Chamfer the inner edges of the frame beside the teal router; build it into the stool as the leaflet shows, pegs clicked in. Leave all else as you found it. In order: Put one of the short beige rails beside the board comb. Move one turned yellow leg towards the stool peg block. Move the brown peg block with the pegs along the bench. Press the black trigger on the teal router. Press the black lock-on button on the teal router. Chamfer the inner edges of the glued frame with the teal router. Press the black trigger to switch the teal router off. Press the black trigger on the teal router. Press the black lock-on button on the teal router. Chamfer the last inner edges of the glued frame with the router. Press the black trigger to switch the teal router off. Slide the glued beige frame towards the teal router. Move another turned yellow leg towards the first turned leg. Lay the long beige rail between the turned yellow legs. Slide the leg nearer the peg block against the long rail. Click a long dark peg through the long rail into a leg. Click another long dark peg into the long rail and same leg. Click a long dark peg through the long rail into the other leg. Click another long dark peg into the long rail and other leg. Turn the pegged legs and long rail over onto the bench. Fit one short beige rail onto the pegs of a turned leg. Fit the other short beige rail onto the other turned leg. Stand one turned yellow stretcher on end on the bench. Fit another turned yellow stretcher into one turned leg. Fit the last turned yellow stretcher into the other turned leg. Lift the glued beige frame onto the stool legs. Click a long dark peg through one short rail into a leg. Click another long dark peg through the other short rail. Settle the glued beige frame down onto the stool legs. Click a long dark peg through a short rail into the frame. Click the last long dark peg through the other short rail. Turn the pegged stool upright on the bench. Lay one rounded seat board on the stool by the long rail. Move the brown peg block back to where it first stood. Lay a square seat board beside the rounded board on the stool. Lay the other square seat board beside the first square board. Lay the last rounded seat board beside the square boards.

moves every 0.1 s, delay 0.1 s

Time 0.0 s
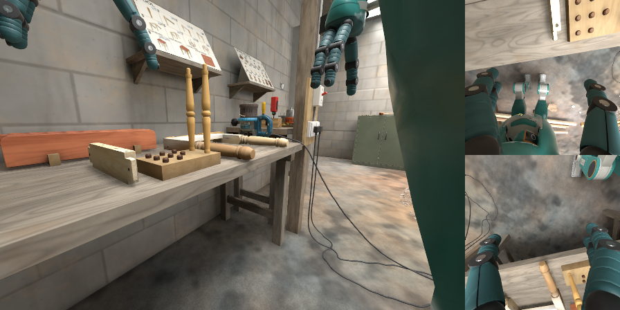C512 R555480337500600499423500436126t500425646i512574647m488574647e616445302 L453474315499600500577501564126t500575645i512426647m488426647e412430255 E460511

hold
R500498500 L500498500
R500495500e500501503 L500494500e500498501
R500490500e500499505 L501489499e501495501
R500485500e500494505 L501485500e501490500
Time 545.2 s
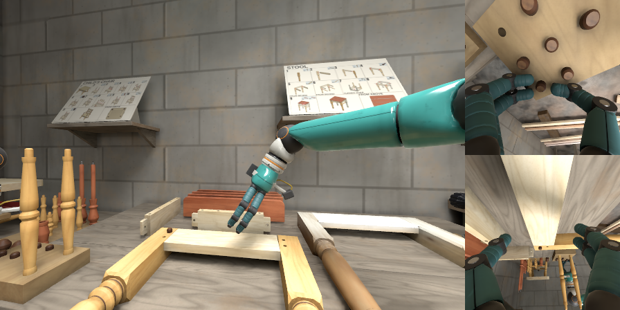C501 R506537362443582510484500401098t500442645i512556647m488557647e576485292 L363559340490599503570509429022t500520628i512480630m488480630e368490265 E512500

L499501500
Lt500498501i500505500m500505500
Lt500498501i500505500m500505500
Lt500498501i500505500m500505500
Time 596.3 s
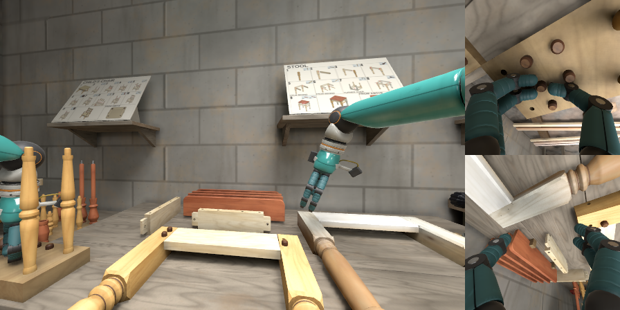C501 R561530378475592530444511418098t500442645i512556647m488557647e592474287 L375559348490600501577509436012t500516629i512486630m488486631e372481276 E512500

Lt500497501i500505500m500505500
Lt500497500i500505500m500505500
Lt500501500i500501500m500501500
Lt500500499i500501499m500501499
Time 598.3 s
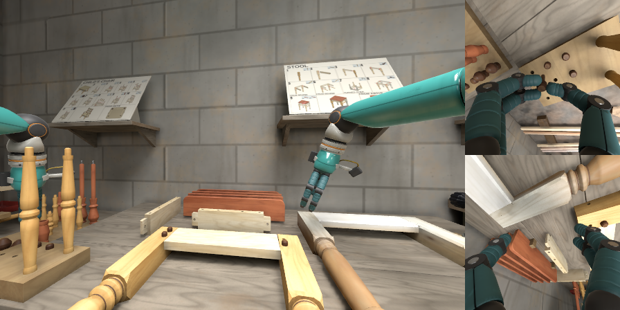C501 R561530378475592530444512418098t500442645i512556647m488557647e592474287 L374540359490599513573516433006t500514629i512491630m488491631e373475277 E512500

L499469547515508502500
R501500501501501499500 L500468546514509503500
R501502500 L503469545514510504500
R502499501 L507466546514510504500
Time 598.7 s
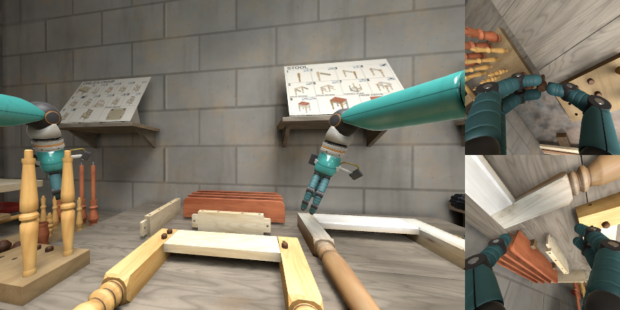C501 R561532378476592531443512418098t500442645i512556647m488557647e592475287 L374528380490593534563533430006t500514629i512491630m488491631e377478284 E512500

L512467544513511505500
R501500500 L517468543512512506500
R501500500501500499500 L523471540511513508500
R502500500 L531474538509515509500
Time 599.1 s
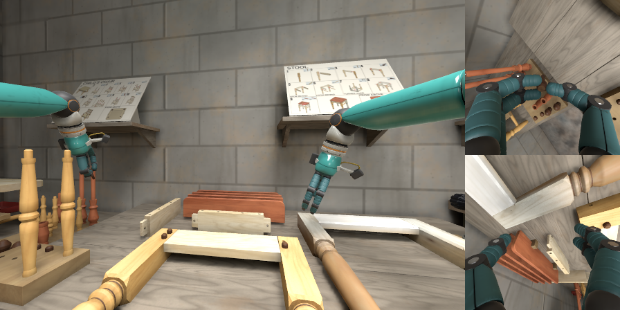C501 R562532378476592531443513419098t500442645i512556647m488557647e592475287 L380513400491584553547550428006t500514629i512491630m488491631e386478294 E512500

L539479534507516509500
R501500501 L545484531506516509500
R501500501 L549491526504516510500
R501500501 L552495521503516510500
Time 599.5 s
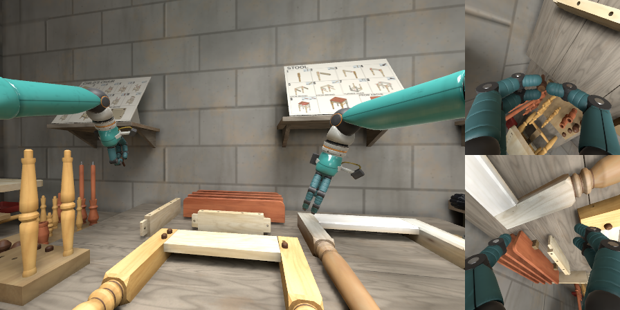C501 R563532378477592532443514419098t500442645i512556647m488557647e592475287 L398505415494578562521562425006t500514629i512491630m488491631e398477305 E512500

R502500500501500499500 L554500515501516510500
L555505511500515509500
R502500500 L556509507500515508500e520503510
R502500501 L554512504499515508500e520503509
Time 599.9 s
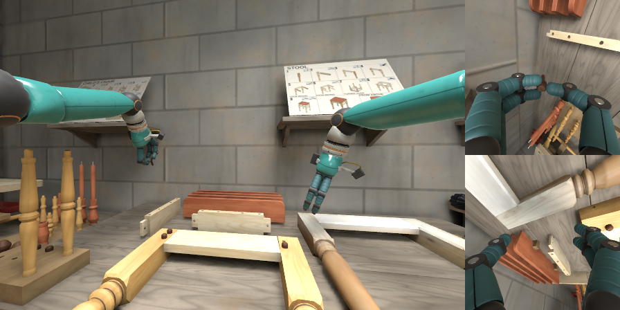C501 R563532378478592533444515419098t500442645i512556647m488557647e593475286 L423505421498576564493564424006t500514629i512491630m488491631e410477311 E512500

L553515500498514508500e521505508
R501498501501500500500 L554517496498514507500
L552521493498514506500
R502500500500500499500 L550522490497514505500
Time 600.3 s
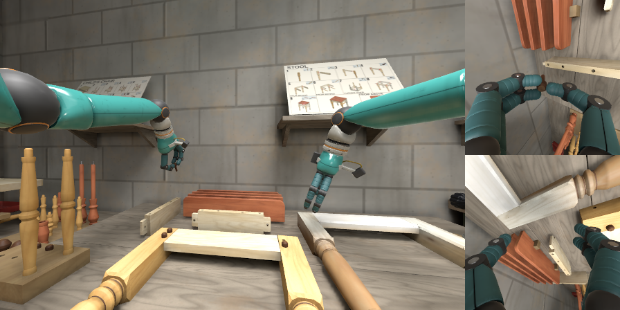C501 R564531378478592533444516419098t500442645i512556647m488557647e593474286 L447512420503578562469560426006t500514629i512491630m488491631e419479315 E512500

L551520487496513505500
L551514486496513504500
R501500500501501500500 L553505484496513503500
L553498482495513502500
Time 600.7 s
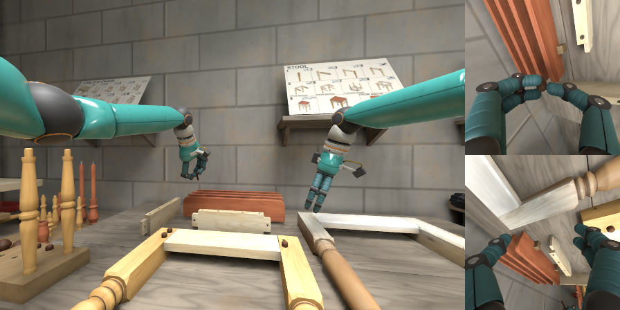C501 R564531379479592533444516419098t500442645i512556647m488557647e593474286 L470519415510582557450553432006t500514629i512491630m488491631e427483317 E512500

R500501500500500500500 L553496479494514502500e524492504
L552497477493514502500
L549499475493515503500
L550503472493516504500
